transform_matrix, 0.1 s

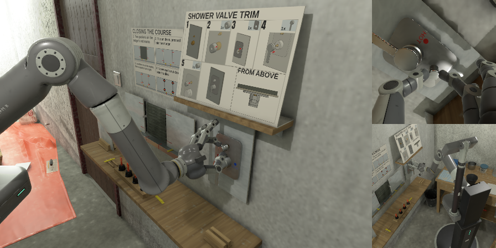R 769 287 332, 74 67 0, -38 43 82, 18, tips 0 -22 175, 30 95 177, 0 19 177, -30 94 176. Base. Camera 665 -517 749, -2 93 -37, 100 2 0
matrix: -0.549 -0.382 0.743 0.769 0.608 0.428 0.669 0.287 -0.574 0.819 -0.002 0.332; gripper: 0.018; thumb: 0.000 -0.022 0.175; index: 0.030 0.095 0.177; middle: 0.000 0.019 0.177; ring: -0.030 0.094 0.176
base: 0.000 0.000 0.000

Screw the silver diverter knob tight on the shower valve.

matrix: -0.538 -0.397 0.743 0.770 0.598 0.442 0.669 0.285 -0.594 0.805 -0.001 0.331; gripper: 0.020; thumb: 0.000 -0.024 0.175; index: 0.030 0.095 0.176; middle: 0.000 0.021 0.177; ring: -0.030 0.096 0.175
